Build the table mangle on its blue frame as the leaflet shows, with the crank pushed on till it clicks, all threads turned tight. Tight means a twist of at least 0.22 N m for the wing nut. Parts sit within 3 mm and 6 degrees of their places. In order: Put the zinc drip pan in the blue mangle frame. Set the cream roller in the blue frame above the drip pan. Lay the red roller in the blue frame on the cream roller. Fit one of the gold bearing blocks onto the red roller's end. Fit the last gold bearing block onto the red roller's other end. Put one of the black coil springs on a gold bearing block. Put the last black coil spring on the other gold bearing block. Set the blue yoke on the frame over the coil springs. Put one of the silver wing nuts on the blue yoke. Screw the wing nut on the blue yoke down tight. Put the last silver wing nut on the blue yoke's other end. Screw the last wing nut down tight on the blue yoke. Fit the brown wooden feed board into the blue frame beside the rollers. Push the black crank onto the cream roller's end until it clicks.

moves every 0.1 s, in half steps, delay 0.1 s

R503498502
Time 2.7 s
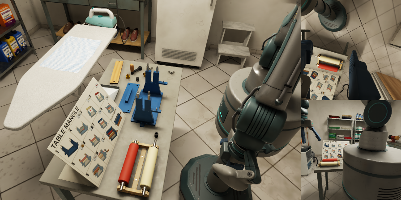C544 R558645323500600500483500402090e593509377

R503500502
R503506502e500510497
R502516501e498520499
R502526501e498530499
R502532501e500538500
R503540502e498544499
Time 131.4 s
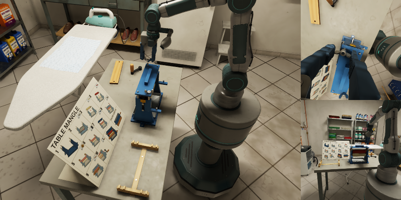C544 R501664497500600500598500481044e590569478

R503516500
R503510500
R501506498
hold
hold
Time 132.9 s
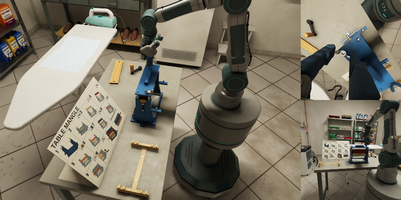C544 R498668493501600500533500406053e586570477

hold
R502498501
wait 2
R502498497500500500504
R501496491499500502513
R479490485
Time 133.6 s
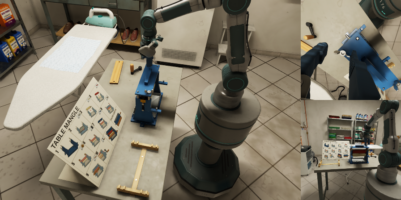C544 R498668492501600500532500405062e586570477

R458484487500500503500
R448488517
R459492550
R485496566
R511498560
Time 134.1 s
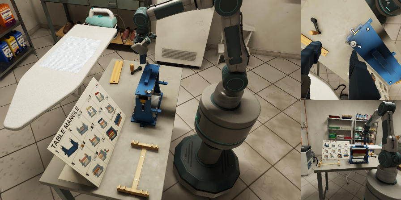C544 R488666497500600500532500405075e579572479

R537498541500498503500
R551498525502494501500
R558496512500490500500
R554498500501486498500
R539498476500484500500
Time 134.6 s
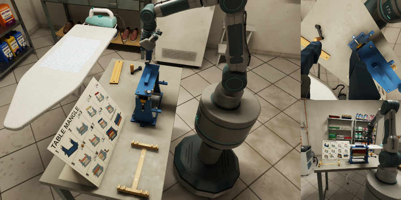C544 R499666505499600499538500408075e587570480

R521498456500484500500
R493498451500484500500
R469500458501484498500
R451500465500484500500
R448500473498484499500
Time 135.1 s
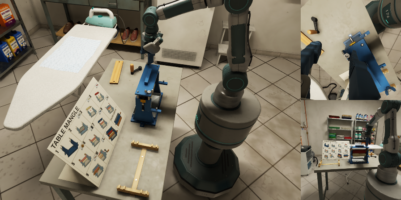C544 R496666495499600500551500414075e585570478

R452498498498484499500
R463498525499484502500
R484496543499484502500
R508496547500484503500
R531498547502484501500
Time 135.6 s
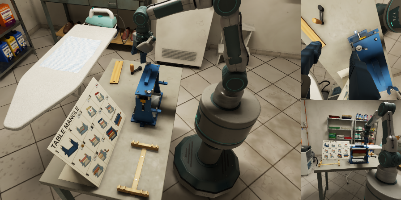C544 R489666499500600499562499421075e578572480

R544498539500484500500
R550498519500484500500
R548498498500484500500
R539498474500484500500
R520498458500484500500
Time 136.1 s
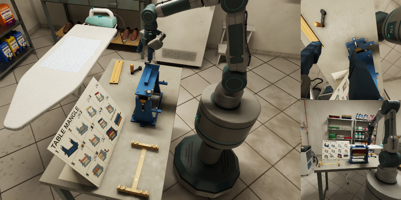C544 R499666504499600499572500431075e585570480

R497500449501484498500
R477498449501484498500
R460498456498484499500
R452498471497484500500
R455500497499484502500
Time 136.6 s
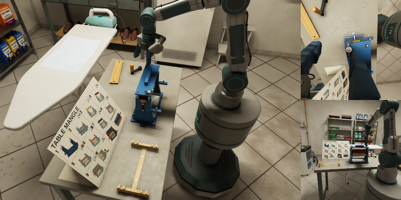C544 R493666493500600499582500443075e583571478

R462498522499484502500
R482498542499484502500
R505498551500484500500
R526498553502484501500
R535498547502484501500
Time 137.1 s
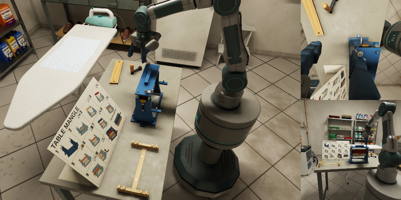C544 R490666501500600499589500454075e578572480

R544498524500484500500
R548498498500484500500
R538498471500484500500
R519498452500484500500
R502498442501484498500
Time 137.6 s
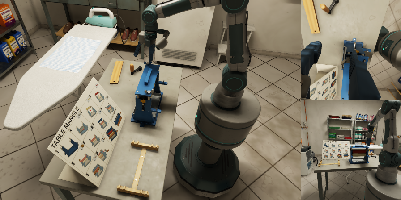C544 R499666501499600499595501468075e587570479

R490498441501484498500
R472498453498484499500
R460498474497484500500
R456500500497484500500
R460498521499484502500
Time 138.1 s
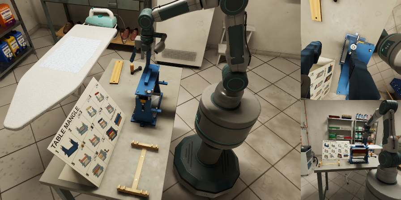C544 R493666492500600499598500481075e583571478

R478498541500484500500
R497498552500484500500
R515498555500484503500
R526498546500484503500
R544498524
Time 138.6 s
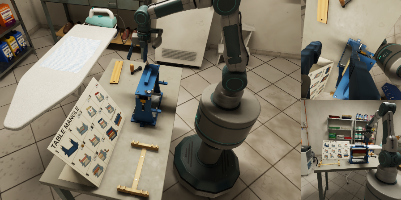C544 R490667503500600499600500495075e578572481

R552498500
R541498470
R524498453501500498481
R515500462
R514504480498500499475
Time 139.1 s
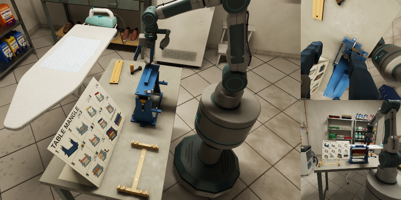C544 R499667499500600500600500498056e587570479

R512510497
R507514500
hold
R501502498
hold
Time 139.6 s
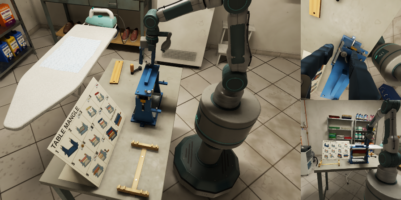C544 R501669498500600499600500498048e587570479

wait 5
R504496498
hold
hold
hold
R499498494500530500491
R498498489500564500500
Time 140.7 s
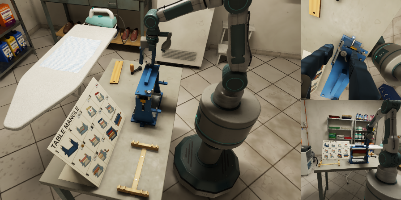C544 R501669498500600499600500496048e587569478

R497498483500592500500
R494498481502606501500
R488498482500614500500
R486498485500614500500
R485498490499614502500
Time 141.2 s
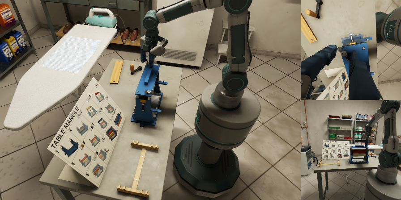C544 R499669494500600499562500422039e586570478

R483498493500614503500
R482498497499614502500
R481498499500614500500
R482498504500616500500
R483498507500616500500
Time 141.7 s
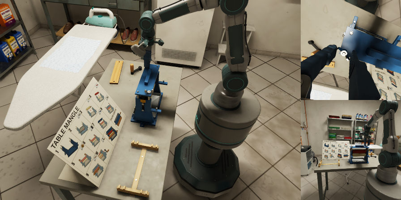C544 R494669493500600500467500405040e582571478

R485498511500614503500
R488498513500612503500
R492498514500602503500
R495498514500590500500
R497498510500576500500
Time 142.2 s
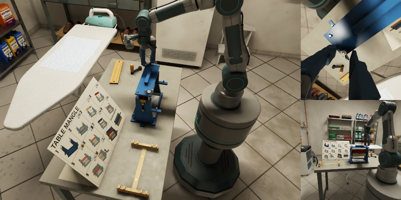C544 R491669497500600500406500465041e579572479

R499498509502566501500
R501498508502556501500
R501498508502550501500
R503498507500544503500
R503498507500540503500
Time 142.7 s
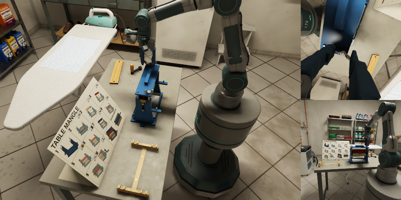C544 R490669499501600501403500522044e578572480

R504500505500534500500
R504500505500526500500
R503500502502516501500
hold
hold
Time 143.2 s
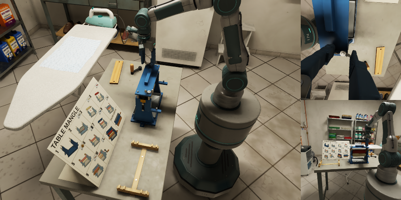C544 R491669500501600501410500543044e578572480

hold
R503502500500500503512
hold
hold
R503500500
R503496500500500500500
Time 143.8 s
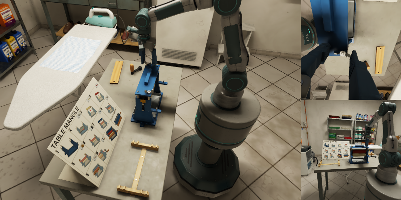C544 R491670500500600501410500544056e579572480

hold
R500498500
R496498502
R492498504
hold
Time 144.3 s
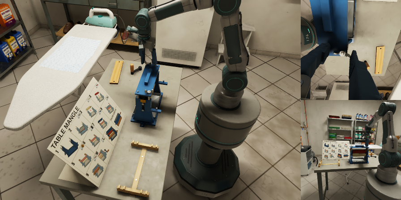C544 R490670501500600500410500544056e578572480

hold
hold
R503470500502500501514
R498442503500500503500
R479428522502496511500
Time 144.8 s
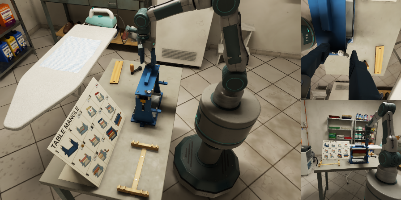C544 R489668501500600501410500544056e578573481

R457438546503492517500
R438470569503492517500
R426504580501492513500
R422534582501490508500
R423546580503490507500
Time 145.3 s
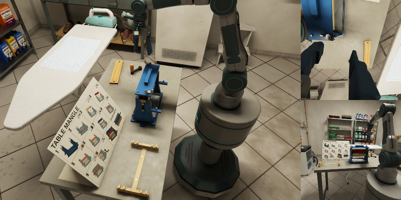C544 R478658513489599502408489539070e574574485

R428554576503488507500
R430558573503488507500
R433566570503488507500
R432570567504486508500
R435576564504484508500
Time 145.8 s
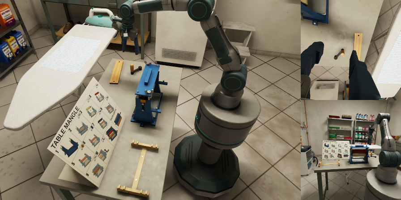C544 R459672533485599501405485529070e555587496

R436580558504484508500
R441586551504484505500
R446588545504484505500
R453586535504486505500
R463578525502486504500
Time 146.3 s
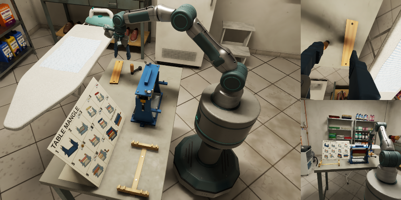C544 R441695549480598501403480514070e537610509

R472566515503488502500
R481556509502490501500
R489538502502494501500
R496524499502496501500
R497508498
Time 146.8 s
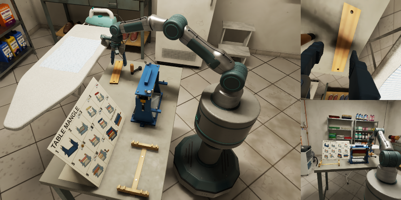C544 R436710552479598500402479505070e532620512

R500502497
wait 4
R502496497
hold
hold
R500520497500498500500
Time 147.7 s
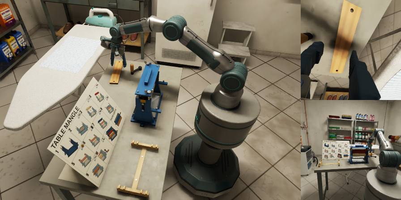C544 R435711552479598501402479504070e532620512

R495544497
R492558497
R490550497
R497538498
R500524497
